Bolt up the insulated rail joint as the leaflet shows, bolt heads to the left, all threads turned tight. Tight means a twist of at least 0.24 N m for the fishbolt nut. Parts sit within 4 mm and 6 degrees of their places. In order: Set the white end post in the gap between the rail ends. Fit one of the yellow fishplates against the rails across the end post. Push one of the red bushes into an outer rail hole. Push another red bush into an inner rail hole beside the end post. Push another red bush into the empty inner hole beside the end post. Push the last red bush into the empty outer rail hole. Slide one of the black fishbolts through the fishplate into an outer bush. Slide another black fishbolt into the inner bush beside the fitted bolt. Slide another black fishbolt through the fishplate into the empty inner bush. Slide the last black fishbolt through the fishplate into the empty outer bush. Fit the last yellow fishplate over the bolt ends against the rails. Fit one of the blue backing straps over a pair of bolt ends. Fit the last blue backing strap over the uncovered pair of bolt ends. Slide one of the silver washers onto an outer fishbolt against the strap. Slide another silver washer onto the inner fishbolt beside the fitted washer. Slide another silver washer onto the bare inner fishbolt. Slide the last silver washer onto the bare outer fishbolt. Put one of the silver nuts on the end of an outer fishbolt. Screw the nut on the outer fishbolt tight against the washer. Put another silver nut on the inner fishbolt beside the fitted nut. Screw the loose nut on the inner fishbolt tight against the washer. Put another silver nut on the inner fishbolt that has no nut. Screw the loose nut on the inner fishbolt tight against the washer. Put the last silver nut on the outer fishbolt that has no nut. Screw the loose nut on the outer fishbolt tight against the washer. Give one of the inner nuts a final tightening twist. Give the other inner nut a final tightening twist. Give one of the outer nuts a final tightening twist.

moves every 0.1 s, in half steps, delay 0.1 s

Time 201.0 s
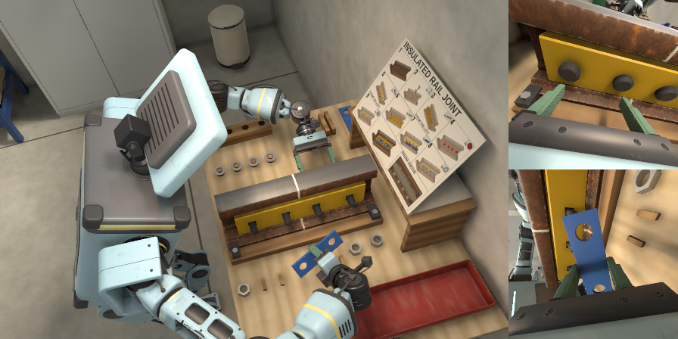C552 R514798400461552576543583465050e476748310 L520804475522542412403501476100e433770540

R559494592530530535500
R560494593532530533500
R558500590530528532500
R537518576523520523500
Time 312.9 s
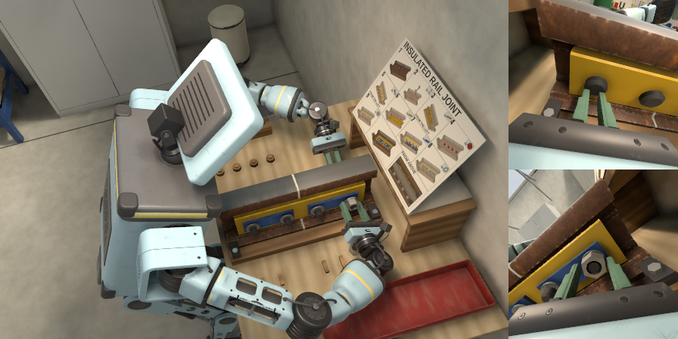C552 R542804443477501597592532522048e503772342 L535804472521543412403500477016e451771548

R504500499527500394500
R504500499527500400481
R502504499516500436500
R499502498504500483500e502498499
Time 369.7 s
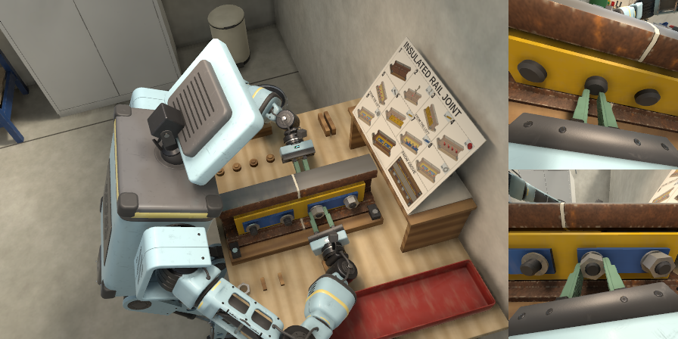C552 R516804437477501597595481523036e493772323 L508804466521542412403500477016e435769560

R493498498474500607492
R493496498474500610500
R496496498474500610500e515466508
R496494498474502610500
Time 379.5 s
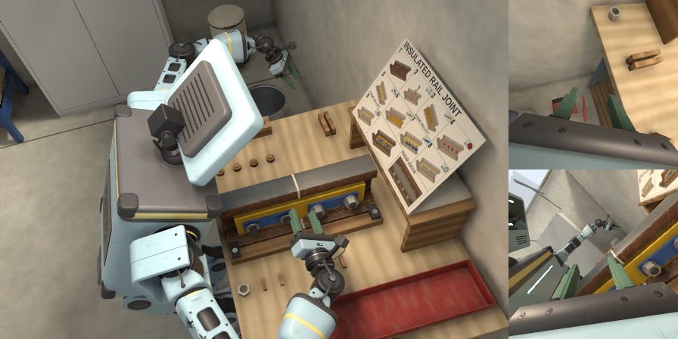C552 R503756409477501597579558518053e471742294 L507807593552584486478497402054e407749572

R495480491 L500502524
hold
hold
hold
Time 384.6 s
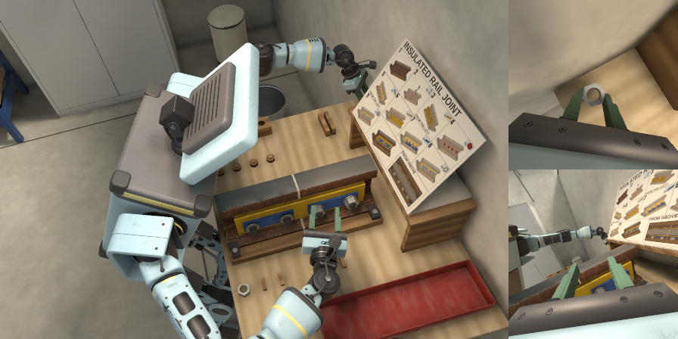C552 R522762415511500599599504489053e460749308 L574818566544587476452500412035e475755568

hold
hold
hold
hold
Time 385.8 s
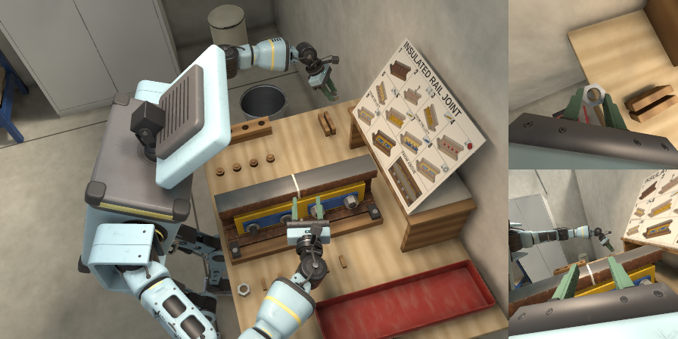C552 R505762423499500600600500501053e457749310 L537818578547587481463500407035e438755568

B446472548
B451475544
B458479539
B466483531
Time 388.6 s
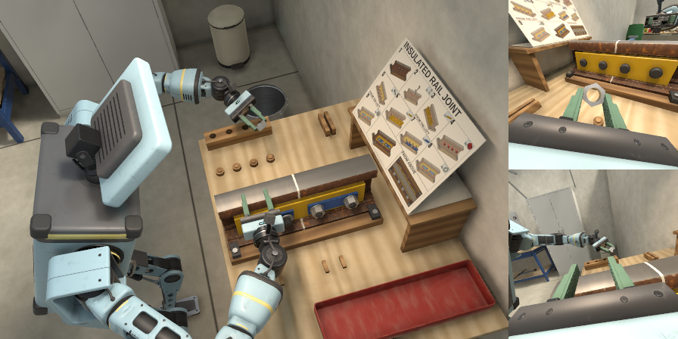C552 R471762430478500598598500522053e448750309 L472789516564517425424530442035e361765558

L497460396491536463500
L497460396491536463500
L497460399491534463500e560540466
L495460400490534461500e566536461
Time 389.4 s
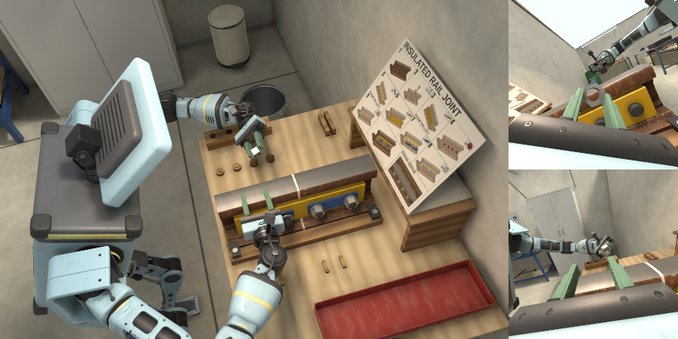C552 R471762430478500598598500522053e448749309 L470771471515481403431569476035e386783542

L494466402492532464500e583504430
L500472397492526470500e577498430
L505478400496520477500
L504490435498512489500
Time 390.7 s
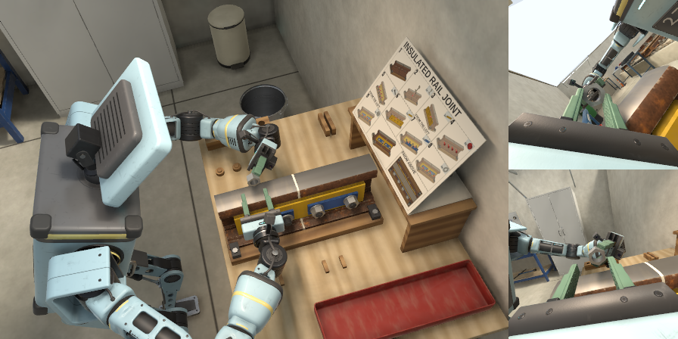C552 R471762430478500598598500522053e448749309 L469762441478475406451587488035e409785521

R501512544
R500510545500498500500 L501500502
R498504534
R494500527
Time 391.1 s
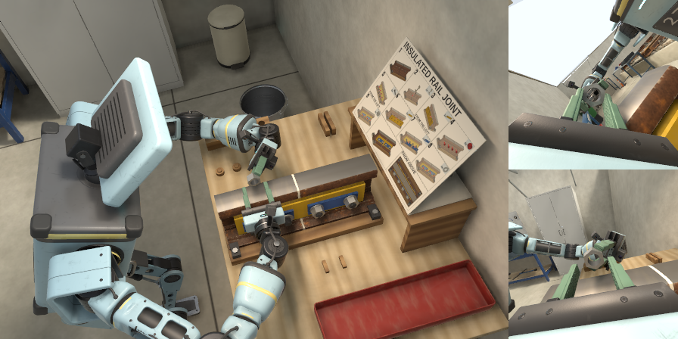C552 R471764438477500597597500523053e452751315 L469762441478475406451587488035e409785521

R493500522
R496500514
hold
hold
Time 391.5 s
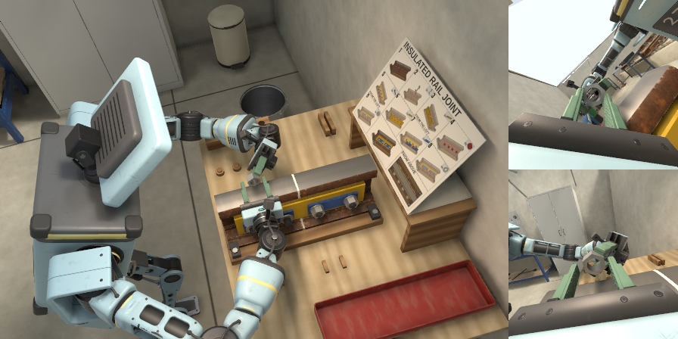C552 R470764442477500597597500523053e453752318 L469762441478475406451587488035e409785521

R500500497500500500468
hold
R500500500
hold
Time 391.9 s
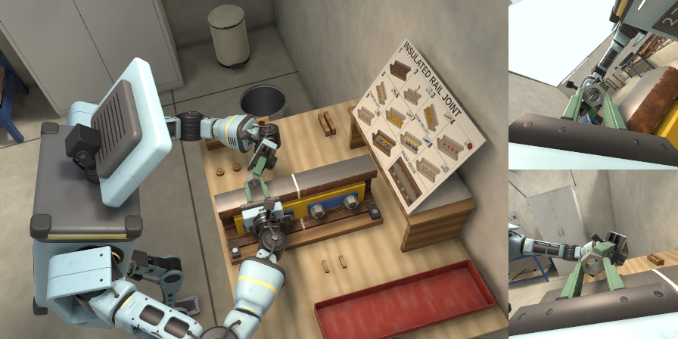C552 R470764441477500597597500523036e453752318 L469762441478475406451587489035e409785521

hold
hold
L501500502500500500523
hold
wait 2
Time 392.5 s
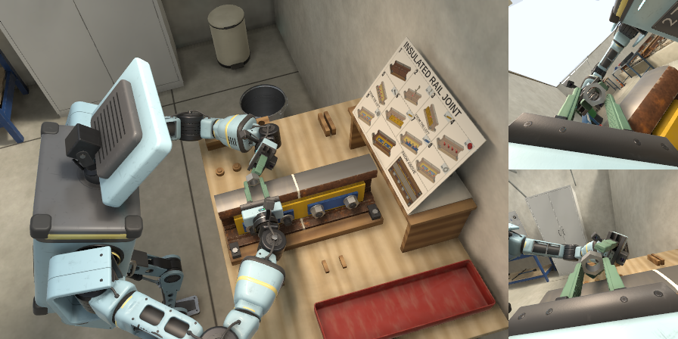C552 R470764442477500597597500523035e453752318 L469762441478475406451587489052e409785521

hold
hold
R514498477 L503504513
R538498435e483486465 L509510537
R561512412e480490462 L515510551505494509485
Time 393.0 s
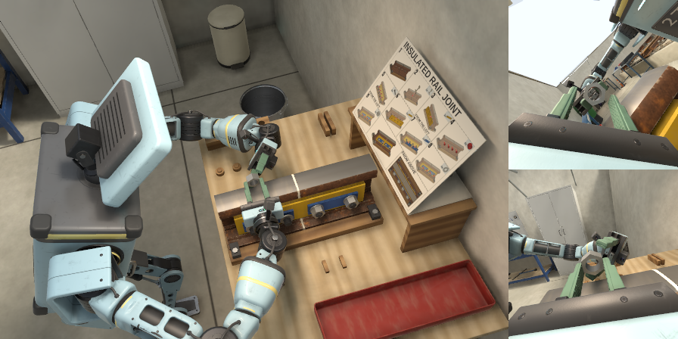C552 R471764440477500597597500523035e453752317 L469763442478475406451587489058e409785521

R573536420e489506481 L515506545514488525500
R566568442 L515502535520484538469
R552596460 L515500529521482543500
R542612469 L514500525521482543487
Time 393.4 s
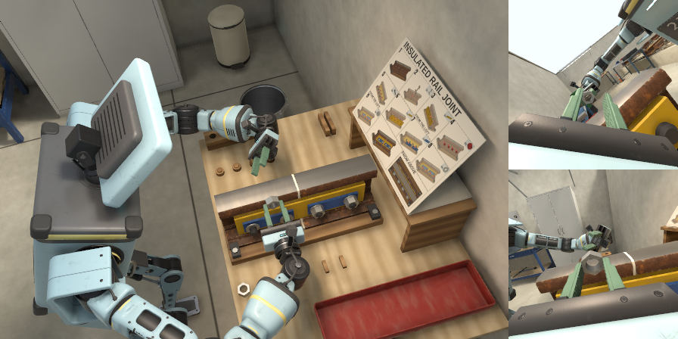C552 R485772423477500597597500523035e450753312 L473764452489481402438578492029e405782529

R539616471e506556534 L513504524523482541500
R528606486e507550542 L513512524523482541500
R511590509e506546543 L512522526523482541500
R502560520 L511534528523482541500
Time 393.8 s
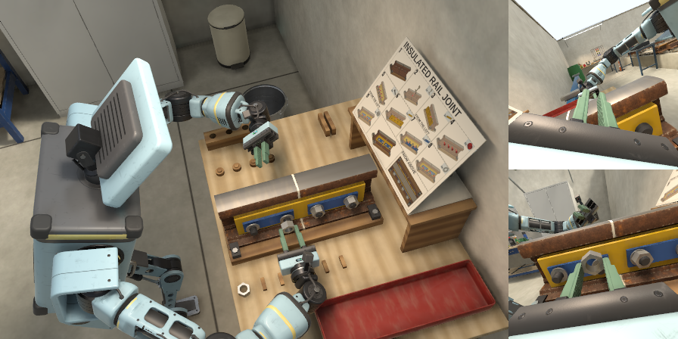C552 R493796417476500597597500524035e451765319 L476765457506498400418556493016e399774539

R499526511 L511550528521482543500
R500502503 L512568529521482543500
L511586530523482541500
L511598533523482541500e497482508
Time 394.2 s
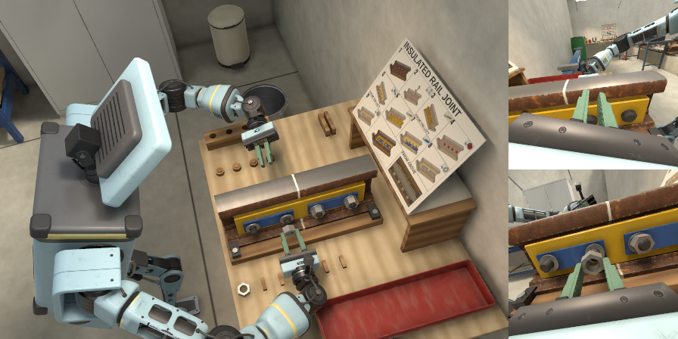C552 R493804419477500597597500523035e452770324 L478776463518518403405529488016e396767544

L511604533523482541500e501484504
L512598516519484534500e513496494
L512582484513490521500
L510552472505496509500
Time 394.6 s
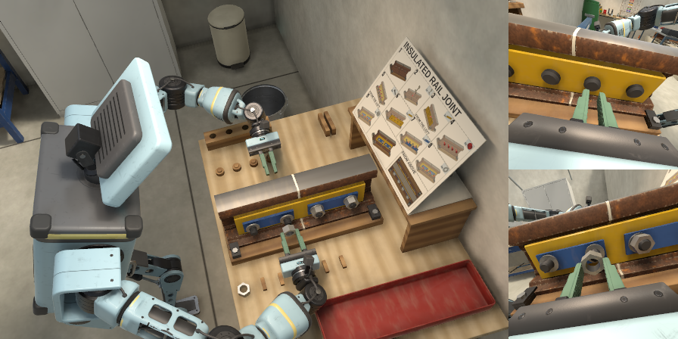C552 R493804420476500597597500524035e452770324 L481798469521539411402503478016e397765544

L504524483
hold
hold
hold
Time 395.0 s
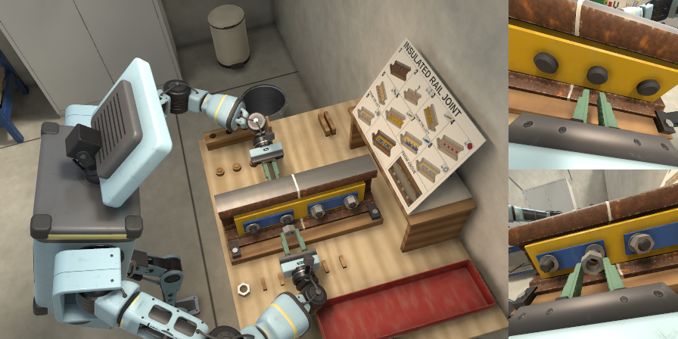C552 R493804419477500597597500523035e452770324 L482805465521542412403500476016e399768542

R502500509 L504496486
R504500520 L508496472
R500500524 L506498471
R496502520 L504500478
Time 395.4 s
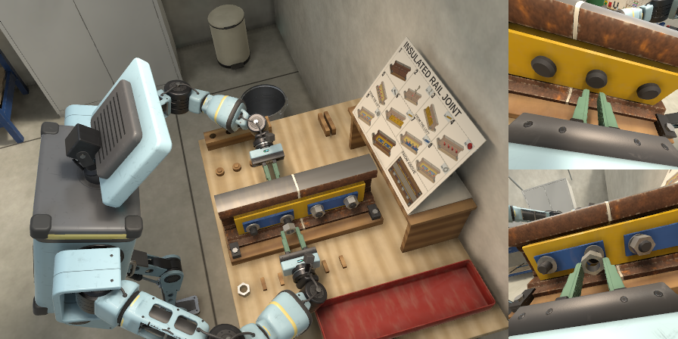C552 R494804422476500597597500524035e452770325 L483804462521542412403500477016e401768541

R496500511 L504498480
L505498485
L504500489
hold
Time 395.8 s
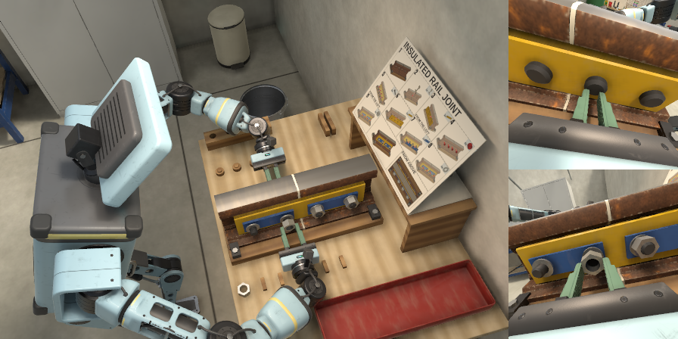C552 R493804424477500597597500524035e453771327 L484804459522542412403500476016e402768539

hold
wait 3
R499500496
hold
R500500497
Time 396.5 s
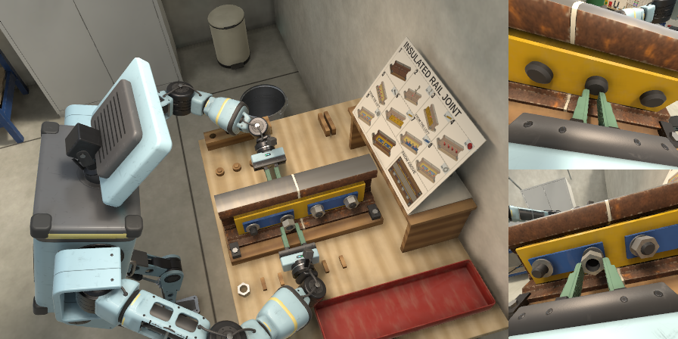C552 R493804424477501597597500523035e453771326 L484805459522542412403500476016e402768539

hold
hold
R497500505
R495500512499500508500
R494500511492500542500
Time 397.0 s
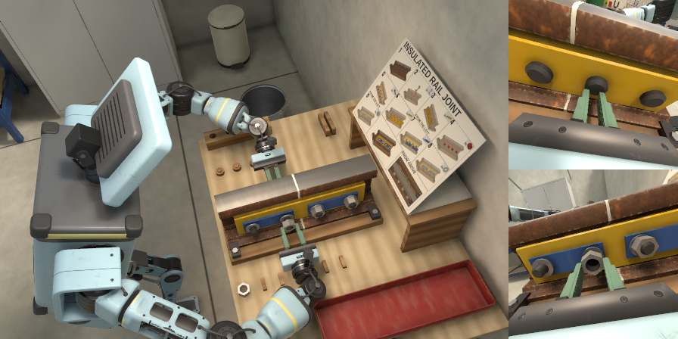C552 R493804425477501597597500523035e453771327 L484804459522542412403500476016e402768539

R495500504482498577500e509480508
R494500502477498592500
R494500502476498598500
R494498502476498598500e509476508
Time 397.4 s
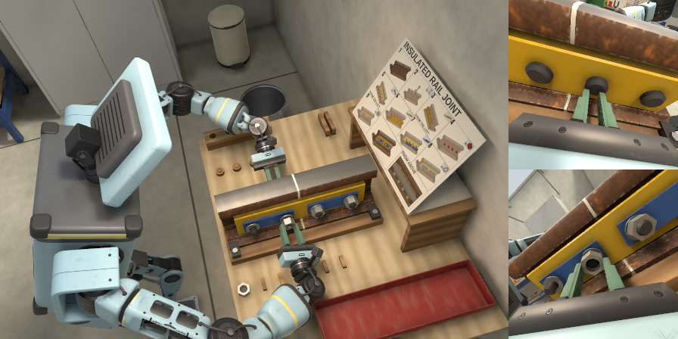C552 R493804425477500597582554519035e454767328 L484804459522542412403500476016e402768539

R494498502476498598500
R495498504476498598500
R495498504478498591507e509478511
R495500504488498559500
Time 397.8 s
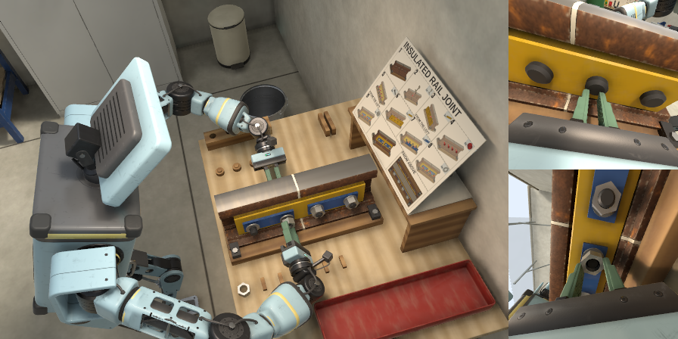C552 R492803425477500597533594507035e456763328 L484804459522542412403500476016e402767539

R495500504498500515513
R497502505508500461500
R501502502520500416500e495516497
R503504500525500395500
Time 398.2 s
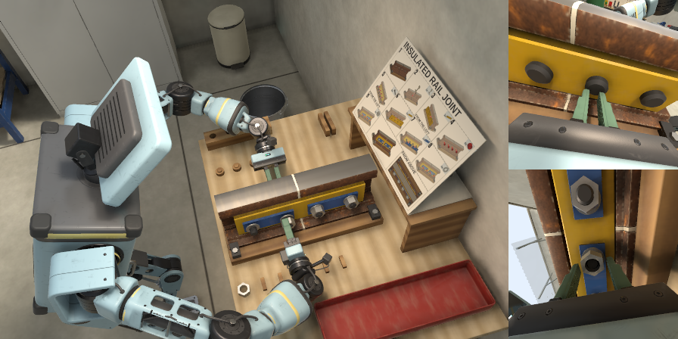C552 R492803427477500597521598505048e456762329 L484804459522542412403500476016e402768539

R503502503527500391500
R503502503527500391500e492524497
R501502504526502393500
R503502503527502394500
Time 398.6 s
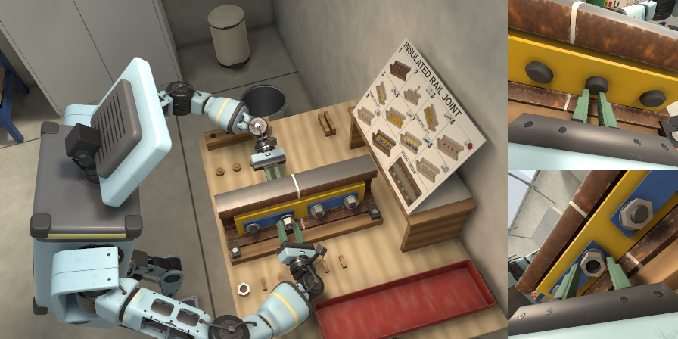C552 R492804427476500597584550521048e454768328 L484805459522542412403500476016e402768539

R501500502527500394500e491522502
R503500503526500393500
R503498503525500398481
R501502502516500436500
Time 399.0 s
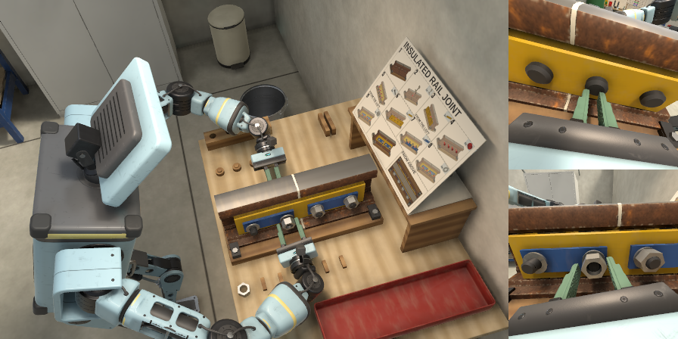C552 R492804428477500597593470522048e452773328 L484804459522542412403500476016e402767539

R500500500504500483500
R496502498492500542500e506486498
R493502498480500587500
R493500498474500607492
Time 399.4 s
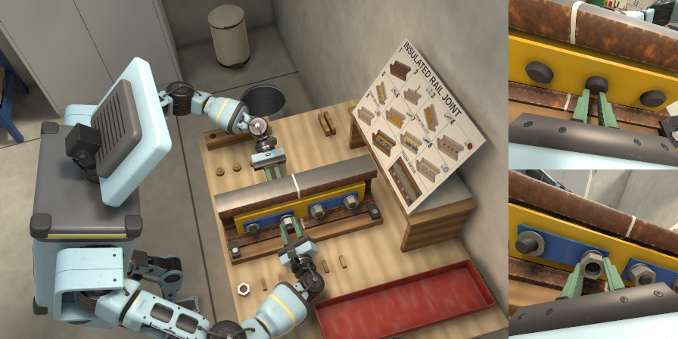C552 R493804429477500597587455521036e452774329 L484805459522542412403500476016e402768539

R493500498473500612500
R493498498473500612500e511472504
R494498500474500610500
R494496500474500610500
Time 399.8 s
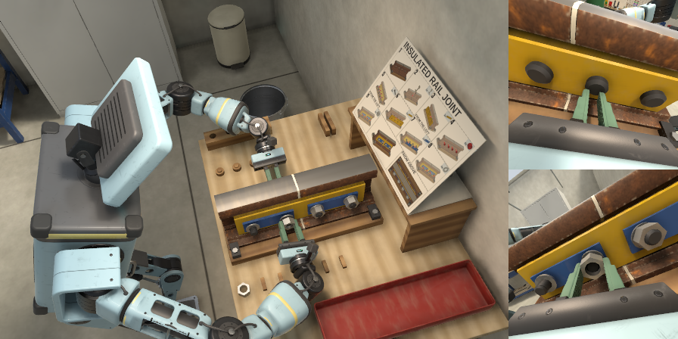C552 R492804429476501597591535522035e454769329 L484805459522542412403500476016e402768539

R494496500473500612500e512470505
R497496500473500612500
R497496500475500605500
R497496500484500567500
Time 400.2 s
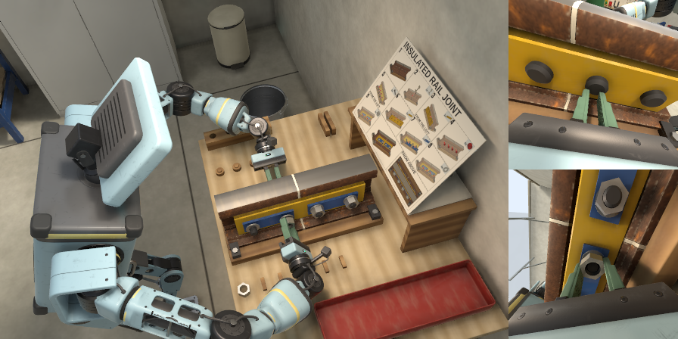C552 R492803429476500597536593509035e456763330 L484805459522542412403500476016e402768539

hold
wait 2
R499500498500500500500
hold
hold
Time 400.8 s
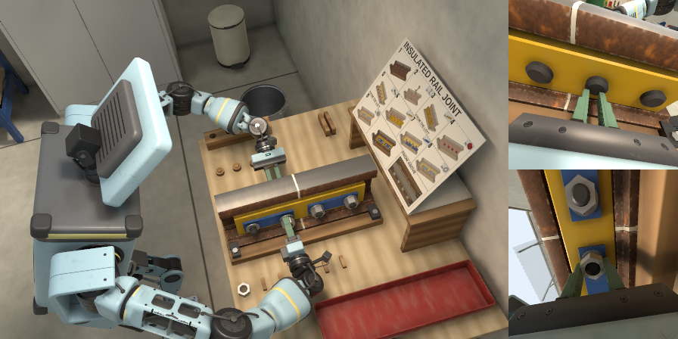C552 R491803429476500597509600502035e457762331 L484804459522542412403500476016e402768539

hold
R500500500500500503513
R500500500500500497500
R500500500510502460500
R502502499523502416500
R500504497527500397500e491524492
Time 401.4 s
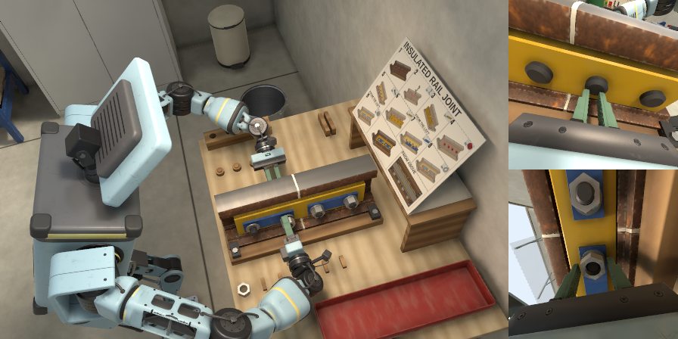C552 R491803429477500597521598505048e456763330 L484804459522542412403500476016e402768539

R503502497526500393500
R503500497526502393500
R503504497527502391500e490524495 L501498489
R502504499527500391500
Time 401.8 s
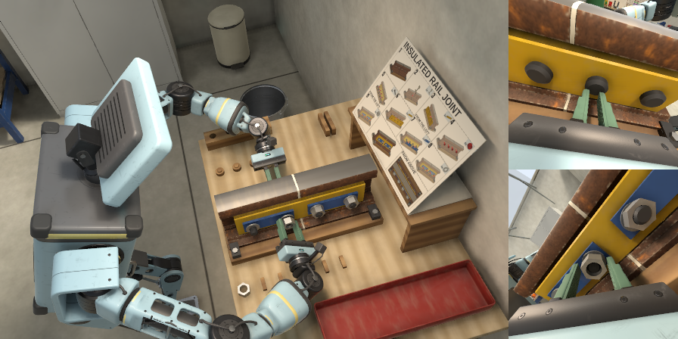C552 R492803429477500597584551520048e454768328 L484805459522542412403500476016e402768539

R503500500526500393500
R503500500526500393500
R504500499525500401481e491520502
R502502499517500437500
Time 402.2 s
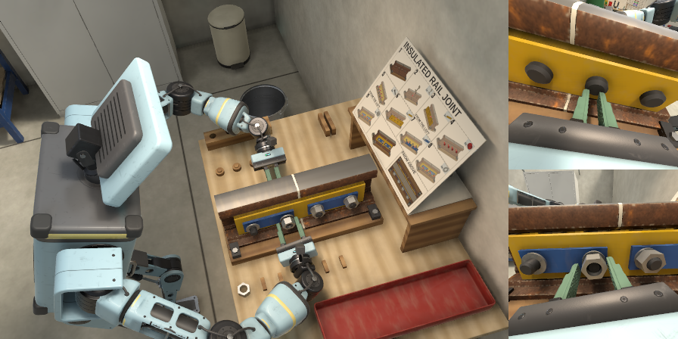C552 R492804429477501597593470523048e452774328 L484804459522542412403500476016e402768539

R502500499504500483500
R496502498490500540500
R496502498480500587500
R493502498474498607492e511472501
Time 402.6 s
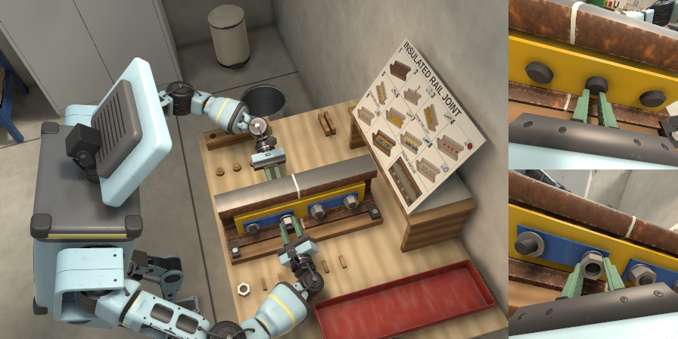C552 R493804429477500597587455521036e452775328 L484804459522542412403500476016e402768539

R493500498473500612500
R493500498473500612500
R496498498474500610500
R496498498474500610500e511472506
